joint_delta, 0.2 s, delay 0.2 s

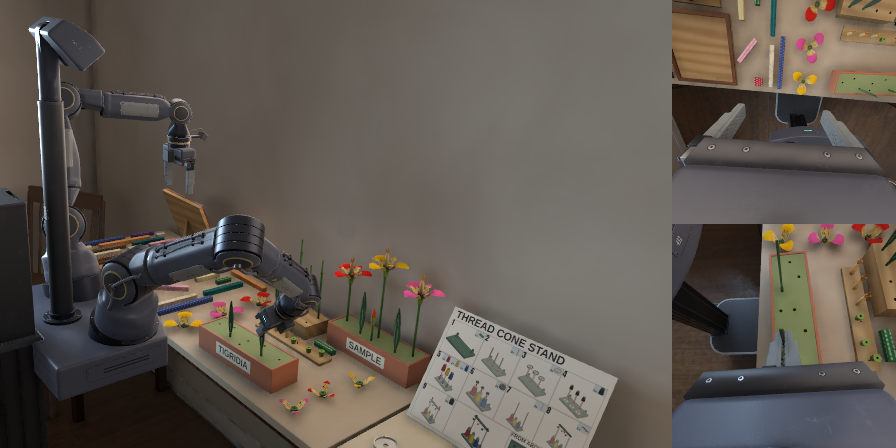R joints 70 44 48 105 -15 56 -110, 377 -283 146, -3 66 -75, 100 5 1, 2. L joints -18 9 1 91 -19 87 21, 404 188 425, 0 0 -100, 0 -100 0, 110. Torso joints 578. Base. Camera -552 -1445 925, 68 67 -30, 72 -69 8

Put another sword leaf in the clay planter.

R493511488502489484505514 L500501500499500501500500 B500500500
